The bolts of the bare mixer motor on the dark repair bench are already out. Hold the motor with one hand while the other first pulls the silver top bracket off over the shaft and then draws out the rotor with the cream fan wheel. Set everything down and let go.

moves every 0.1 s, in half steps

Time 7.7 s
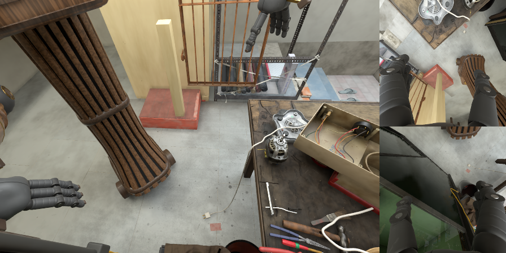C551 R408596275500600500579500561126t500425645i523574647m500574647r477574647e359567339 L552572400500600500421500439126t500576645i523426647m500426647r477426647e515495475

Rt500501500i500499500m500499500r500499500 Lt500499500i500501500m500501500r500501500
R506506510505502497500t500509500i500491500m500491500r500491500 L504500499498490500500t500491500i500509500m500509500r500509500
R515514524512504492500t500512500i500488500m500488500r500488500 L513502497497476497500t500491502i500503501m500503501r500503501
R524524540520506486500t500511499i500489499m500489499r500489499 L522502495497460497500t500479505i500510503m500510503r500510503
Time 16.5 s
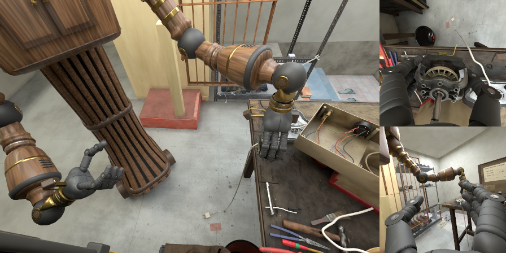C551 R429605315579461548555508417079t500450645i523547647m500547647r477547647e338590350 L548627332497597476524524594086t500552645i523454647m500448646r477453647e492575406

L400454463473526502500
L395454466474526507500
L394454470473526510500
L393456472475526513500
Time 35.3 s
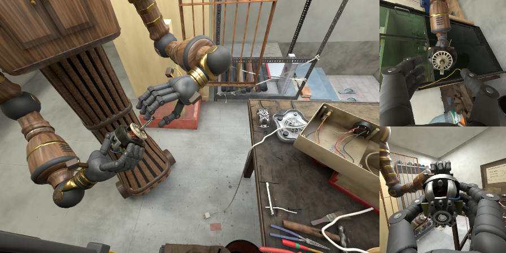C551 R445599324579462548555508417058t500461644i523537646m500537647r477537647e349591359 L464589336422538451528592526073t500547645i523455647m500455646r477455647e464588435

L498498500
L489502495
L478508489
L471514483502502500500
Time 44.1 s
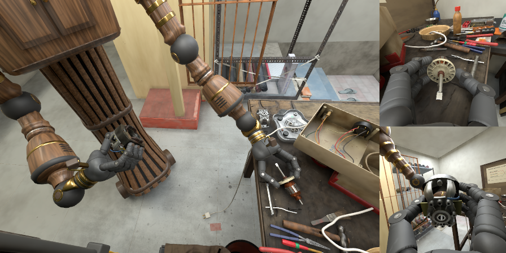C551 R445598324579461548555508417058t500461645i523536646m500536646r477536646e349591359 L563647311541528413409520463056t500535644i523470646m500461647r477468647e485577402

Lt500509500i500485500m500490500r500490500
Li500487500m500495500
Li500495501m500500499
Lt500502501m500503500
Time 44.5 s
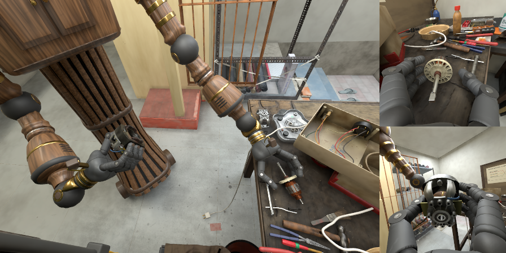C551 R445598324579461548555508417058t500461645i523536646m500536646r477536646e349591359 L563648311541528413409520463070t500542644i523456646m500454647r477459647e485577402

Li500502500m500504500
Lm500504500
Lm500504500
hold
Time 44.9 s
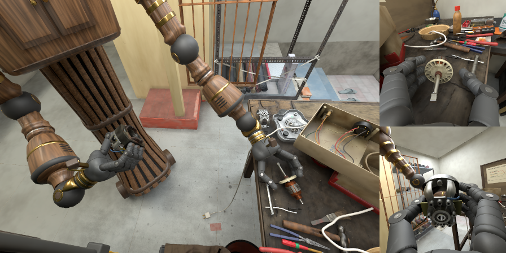C551 R445598324579461548555508417058t500461645i523536646m500536646r477536646e349591359 L563647311541528413409520463069t500543645i523458647m500456647r477458647e485577402

Lm500504500
L499496504
L496488509
L492474517
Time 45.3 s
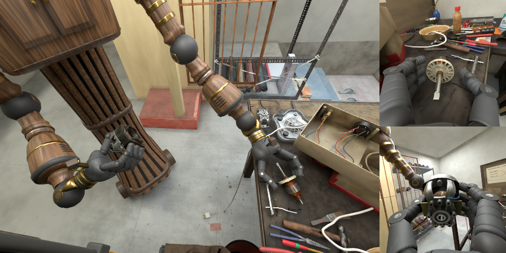C551 R445599324579461548555508417058t500461645i523536646m500536646r477536646e349591359 L562646312541528413409520463066t500543645i523459647m500459647r477458647e484579405

L489460524m500501500
L485446531498500498500m500499500
L480434534497502497500m500498500
L473426531495506495500t500506500i500494500m500493500r500494500
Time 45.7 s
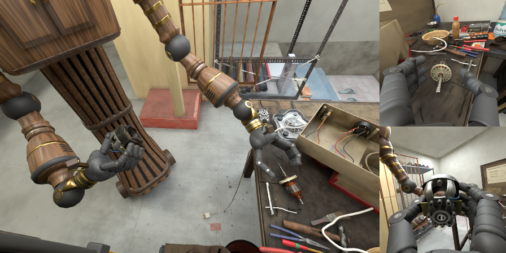C551 R445598324579461548555508417058t500461645i523536646m500536646r477536646e349591359 L559636318541527413409520464066t500543645i523459647m500459647r477458647e477584421

L462424516496514489500t500514500i500486500m500485500r500486500
L449428501498524483500t500518500i500482500m500482500r500482500
L432434485497534477500i500486500
L422440474496542470500
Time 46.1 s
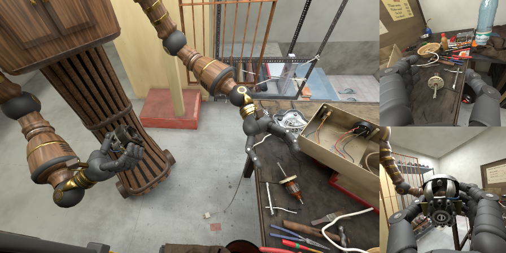C551 R445598324579461548555508417058t500461645i523536646m500536646r477536646e349591359 L548620319529521407407531479099t500558646i523442647m500442647r477441647e474585433

L416444473497546467500
L411446478497548467500
L409450486495548466500m500499500
L410452492493548466500
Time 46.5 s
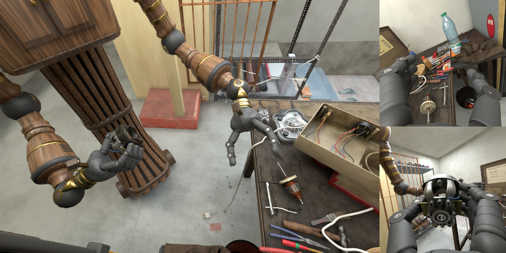C551 R445598324579461548555508417058t500461645i523536646m500536646r477536646e349591359 L528609314500516401416554509104t500561645i523439647m500440647r477439647e472585435

L408456498492548463500
L409458504490546463500
L410462511489546465500
L410466519489546465500
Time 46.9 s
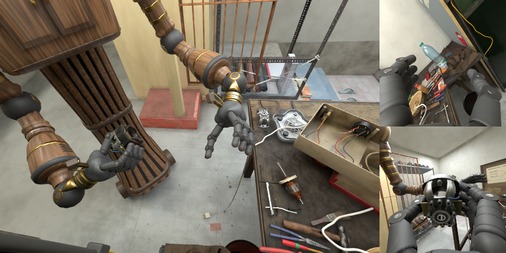C551 R445598324579461548555508417058t500461645i523536646m500536646r477536646e349591359 L508600315470514406441575530105t500562645i523439647m500439647r477439647e471586437

L412468526487548466500
L415472530487548466500
L418476537485546466500
L421480544483546467500
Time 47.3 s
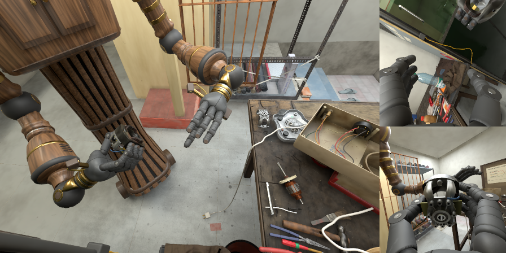C551 R445598324579461548555508417058t500461645i523536646m500536646r477536646e349591359 L488594322444517419475590537105t500562645i523439647m500439647r477439647e470586438

L424482549482548469500
L427486551484548470500
L432492546483544474500
L433498534486538479500
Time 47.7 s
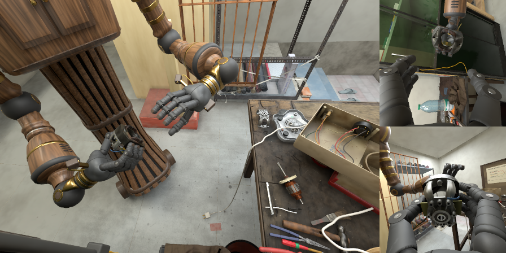C551 R445598324579461548555508417058t500461645i523536646m500536646r477536646e349591359 L472592333424524439507596528105t500562645i523439647m500439647r477439647e467587439

L433504516489528485500
L439508497494518490500
L448512484
L463510482
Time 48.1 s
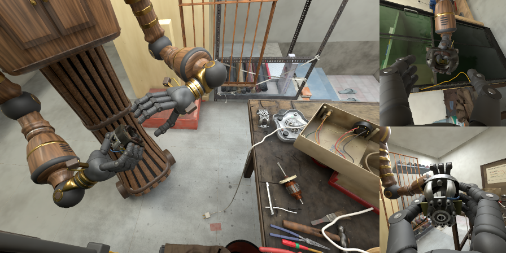C551 R445598324579461548555508417058t500461645i523536646m500536646r477536646e349591359 L459594333418527449519596521105t500562645i523439647m500439647r477439647e457590432

L482504490
hold
hold
L500500502
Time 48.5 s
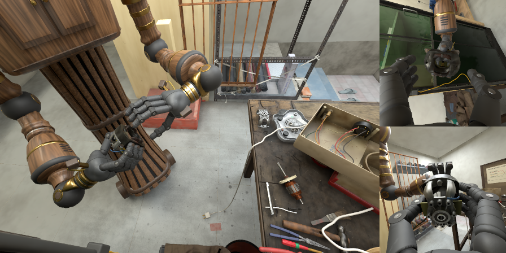C551 R445598324579461548555508417058t500461645i523536646m500536646r477536646e349591359 L456594332418527449518596521105t500562645i523439647m500439647r477439647e454590431

L498500500
L487502493
L476506487498500500500
L469510483
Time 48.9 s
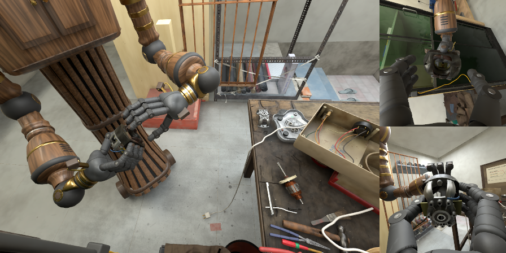C551 R445598324579461548555508417058t500461645i523536646m500536646r477536646e349591359 L454595330418527449518596521105t500562645i523439647m500439647r477439647e451591429

L467510482
L470508485
L480506489
L489502493500500502500
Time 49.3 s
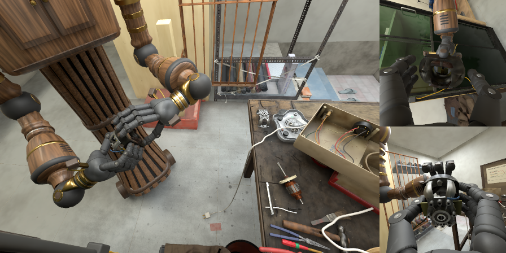C551 R445598324579461548555508417058t500461645i523536646m500536646r477536646e349591359 L448597327418527449519596521105t500562645i523439647m500439647r477439647e444591424

hold
hold
Lt500497500i500503500m500503500r500503500
Lt500488500i500511500m500511500r500511500
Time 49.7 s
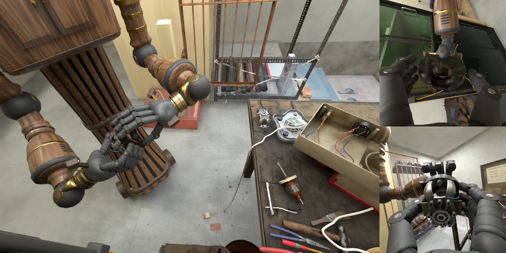C551 R445598324579461548555508417058t500461645i523536646m500536646r477536646e349591359 L448597326418526449518596520102t500560645i523441647m500441647r477441647e443591424

Li500511500m500511500r500511500
Li500511500m500511500r500511500
Rr500483497 Lt500501500i500499500m500501500r500499500
Lt500491501i500505500m500508501r500505500
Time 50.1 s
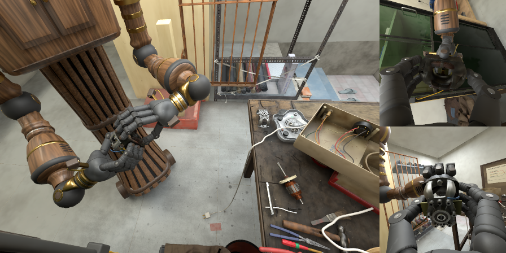C551 R445599324579462548555508417058t500461645i523536646m500536646r477536646e349591359 L448597326418526449518596520091t500555645i523450647m500446647r477449647e443591424

Lt500471498i500514500m500517500r500514500
Lt500456492i500523498m500526499r500523498
Li500520499m500526499
Lt500454489i500525497m500532497r500527497
hold
Lr500527497
hold
Rt500525495i500486497m500486497r500486498
Rt500510499i500495499m500495499r500495499
Rt500499500i500501500m500501500r500501500
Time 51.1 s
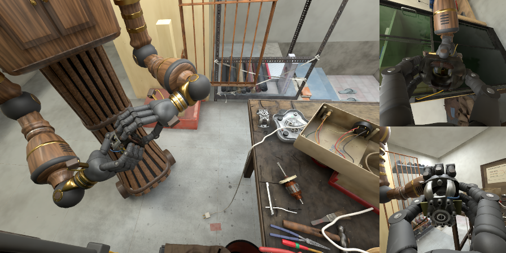C551 R445598324579462548555508417059t500460645i523537646m500537646r477537646e349591359 L448597326418526449518596521086t500551645i523453647m500447647r477452647e443591424

Rt500498500i500502500m500502500r500502500
Rt500497500i500503500m500503500r500503500
Rt500497500i500504500m500504500r500504500 L500496502
Rt500491500i500509500m500509500r500509500 Li500522497m500529497r500524497
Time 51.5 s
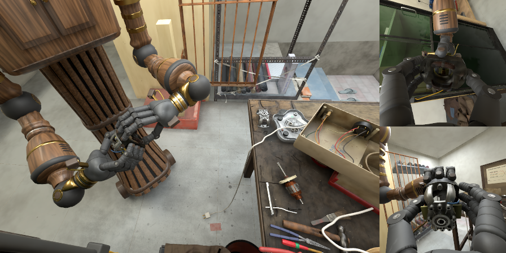C551 R445598324579461548555507417067t500456645i523541646m500541646r477541646e349591359 L448598327418526449518596521086t500553645i523455647m500449647r477454647e443591424

Rt500492500
Rt500495500i500506500m500506500
Rr500503501
R498500502
R483506492
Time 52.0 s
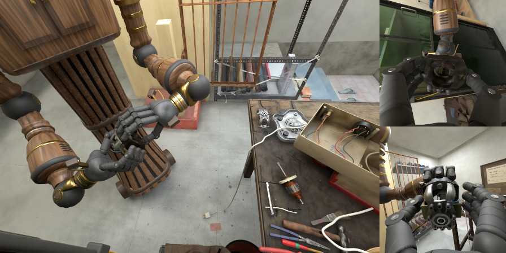C551 R445598324579461548555508417079t500451645i523548647m500548646r477548647e349591359 L448598327418526449518596521086t500554645i523456647m500449647r477454647e443591424

R467514480
R453522471
R446526467
R449522470
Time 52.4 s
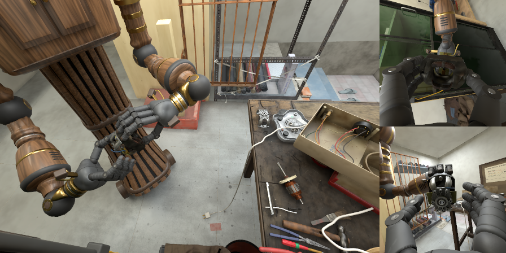C551 R435603318579461548555508417080t500450645i523548647m500548646r477548647e343591353 L448598327418526449518596521086t500554645i523456647m500449647r477454647e443591424

R458518476
R476510487
hold
hold
